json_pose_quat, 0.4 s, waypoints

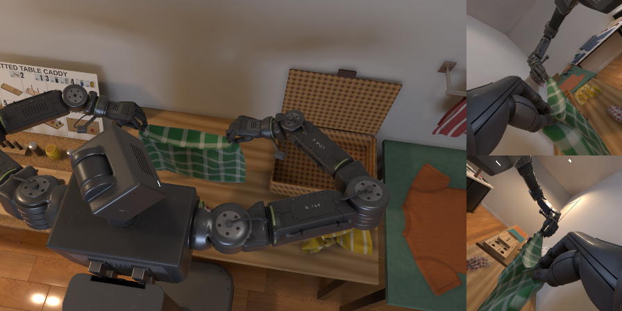R 395 -168 417, 0 51 -86, 0 86 51, 0, tips 14 32 105, 17 42 106, 7 41 106, -10 38 102, -23 40 92. L 394 105 418, 1 -51 -86, 0 86 -51, 0, tips 10 -32 105, 17 -40 105, 2 -41 106, -11 -38 102, -24 -40 92. Base. Camera -160 -248 1420, 45 6 -89, 14 -99 1
{"right": {"position": [0.395, -0.168, 0.417], "rotation": [0.001, 0.002, 0.965, 0.263], "gripper": 0.000, "thumb": [0.014, 0.032, 0.105], "index": [0.017, 0.042, 0.106], "middle": [0.007, 0.041, 0.106], "ring": [-0.010, 0.038, 0.102], "little": [-0.023, 0.040, 0.092]}, "left": {"position": [0.394, 0.105, 0.418], "rotation": [0.004, 0.001, 0.964, -0.264], "gripper": 0.000, "thumb": [0.010, -0.032, 0.105], "index": [0.017, -0.040, 0.105], "middle": [0.002, -0.041, 0.106], "ring": [-0.011, -0.038, 0.102], "little": [-0.024, -0.040, 0.092]}, "base": [0.000, 0.000, 0.000]}

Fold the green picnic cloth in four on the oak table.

{"right": {"position": [0.357, -0.168, 0.417], "rotation": [0.000, 0.002, 0.962, 0.273], "thumb": [0.016, 0.061, 0.090], "index": [0.016, 0.027, 0.099], "middle": [0.004, 0.033, 0.101]}, "left": {"position": [0.356, 0.104, 0.418], "rotation": [0.001, 0.001, 0.962, -0.274], "thumb": [0.016, -0.060, 0.091], "index": [0.016, -0.026, 0.099], "middle": [0.004, -0.033, 0.102], "little": [-0.023, -0.041, 0.092]}}
